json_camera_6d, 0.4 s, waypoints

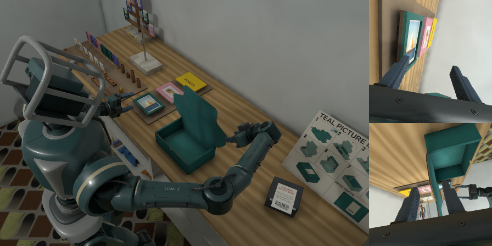R 193 55 1137, -44 11 89, -78 45 -43, 40. L -271 -112 1449, 75 -31 59, 17 -77 -62, 72. Base. Camera 1941, 0 -68 -73
{"right": {"position": [0.193, 0.055, 1.137], "rotation": [0.452, 0.885, 0.113, -0.778, 0.453, -0.434], "gripper": 0.040}, "left": {"position": [-0.271, -0.112, 1.449], "rotation": [-0.643, -0.560, 0.522, 0.169, -0.769, -0.617], "gripper": 0.072}, "base": [0.000, 0.000, 0.000]}

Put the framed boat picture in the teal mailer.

{"right": {"position": [0.193, 0.055, 1.137], "rotation": [0.452, 0.885, 0.113, -0.778, 0.453, -0.434], "gripper": 0.040}, "left": {"position": [-0.250, -0.087, 1.502], "rotation": [-0.631, -0.567, 0.529, 0.171, -0.767, -0.619], "gripper": 0.072}, "base": [0.000, 0.000, 0.000]}
